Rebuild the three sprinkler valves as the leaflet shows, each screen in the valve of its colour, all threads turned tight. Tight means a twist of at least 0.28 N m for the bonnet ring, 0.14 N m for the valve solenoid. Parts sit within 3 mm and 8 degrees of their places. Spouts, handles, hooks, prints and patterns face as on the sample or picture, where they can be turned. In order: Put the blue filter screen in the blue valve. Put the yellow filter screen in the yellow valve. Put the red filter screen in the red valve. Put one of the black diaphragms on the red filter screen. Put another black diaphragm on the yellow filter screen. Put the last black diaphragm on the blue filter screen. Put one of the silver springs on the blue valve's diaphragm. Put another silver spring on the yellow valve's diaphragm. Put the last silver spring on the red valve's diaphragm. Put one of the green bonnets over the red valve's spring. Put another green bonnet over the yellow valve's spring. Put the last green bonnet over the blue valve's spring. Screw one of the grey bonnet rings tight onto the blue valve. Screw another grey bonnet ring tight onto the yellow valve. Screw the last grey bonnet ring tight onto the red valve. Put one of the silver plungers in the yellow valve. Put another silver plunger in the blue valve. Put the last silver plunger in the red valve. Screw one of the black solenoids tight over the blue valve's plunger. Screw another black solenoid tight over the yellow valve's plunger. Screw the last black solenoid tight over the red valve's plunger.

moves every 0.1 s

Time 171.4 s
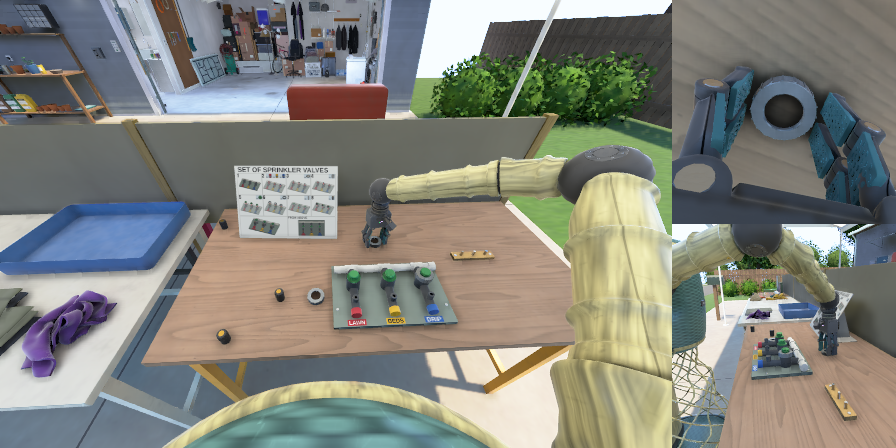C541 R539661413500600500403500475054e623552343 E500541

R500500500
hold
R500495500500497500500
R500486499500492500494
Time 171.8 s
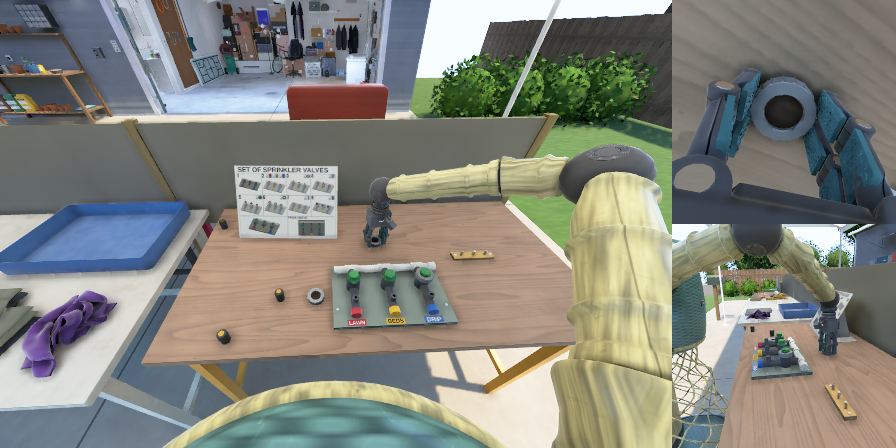C541 R539659413500600500404500472051e623552343 E500541

R500478491500489500500
R501473480500488500500e515488487
R503472469500488500500e520485482
R505474459500488500500e524485478
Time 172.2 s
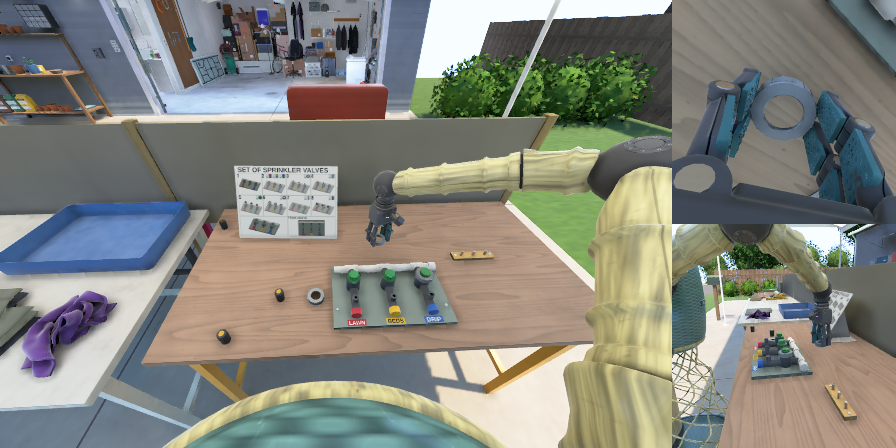C541 R540650405500600501410501457051e629546338 E500541

R504476453499487500500e524487477
R504479451499487500500e524489476
R505482451499488500500e523490476
R506482450499488500500e523491475
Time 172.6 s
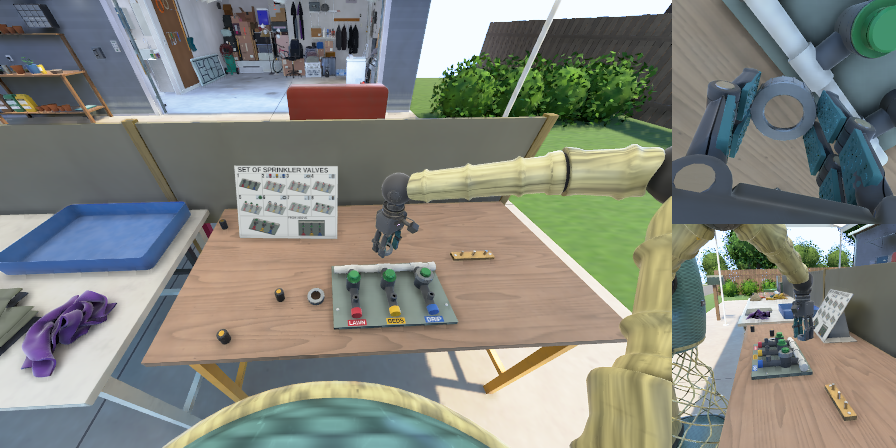C541 R542640384500600501419501441051e640541327 E500541

R505483450499487500500e521493476
R504487451499487500500e520495477
R504494458498488500500e516500482
R504502467499488499500e512504488
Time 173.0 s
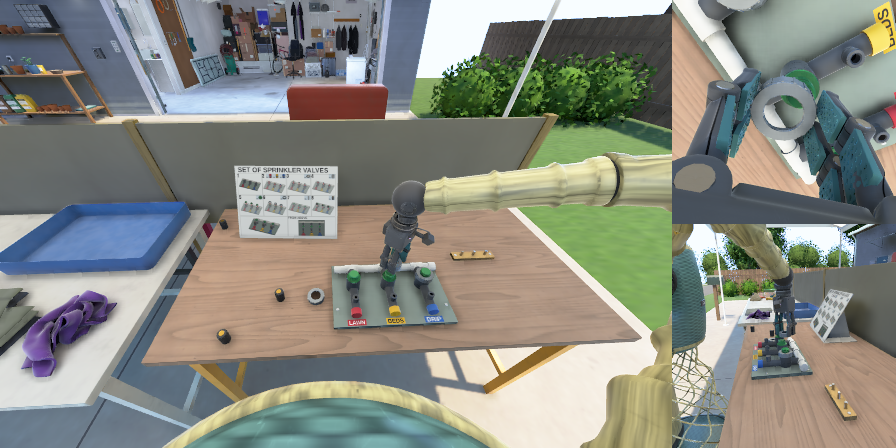C541 R544635362500600501434501425051e649539317 E500541

R502508479499490500500
R500509490
R500506497
hold
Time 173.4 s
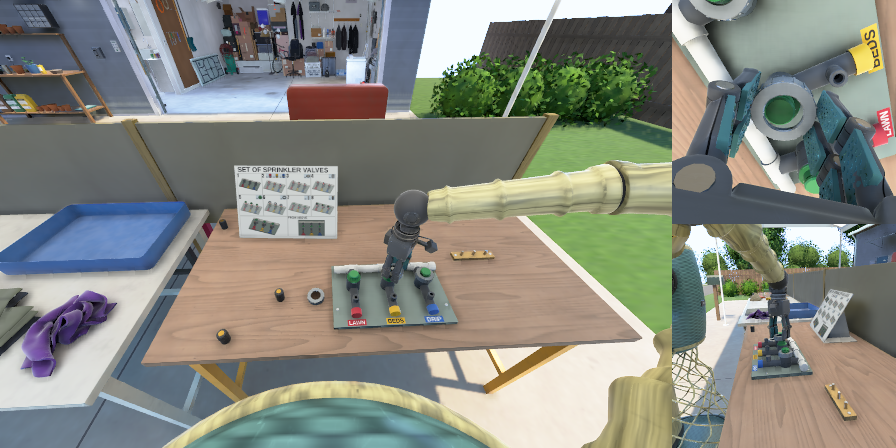C541 R545638358500600500439500421051e651541315 E500541

hold
hold
R499501501
R497502502
R496503502
